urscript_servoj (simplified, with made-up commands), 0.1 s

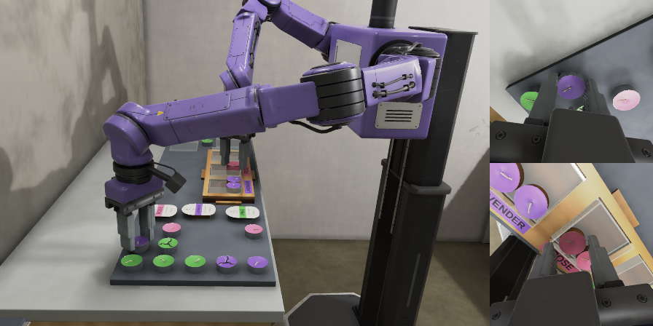R joints 120 -1 52 98 -42 -62 37, 414 46 59, 0 0 -100, 84 -54 0, 42. L joints 91 46 73 61 -55 -90 0, 615 386 37, 0 0 -100, -64 -76 0, 35. Torso joints 737. Base. Camera 493 1081 454, -10 -93 -36, -100 9 4
right: servoj([2.0881, -0.0189, 0.9043, 1.7090, -0.7288, -1.0753, 0.6413])
right: rq_move(140)
left: servoj([1.5799, 0.8045, 1.2710, 1.0669, -0.9581, -1.5647, 0.0029])
left: rq_move(159)
set_torso([0.737])
set_base([0.000, 0.000, 0.0000])

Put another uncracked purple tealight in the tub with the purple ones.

right: servoj([2.1415, 0.0628, 0.9080, 1.7649, -0.7029, -1.1067, 0.6120])
left: servoj([1.6486, 0.8505, 1.2820, 1.1826, -0.9413, -1.6423, 0.1041])
left: rq_move(167)
set_base([0.000, 0.000, -0.0002])
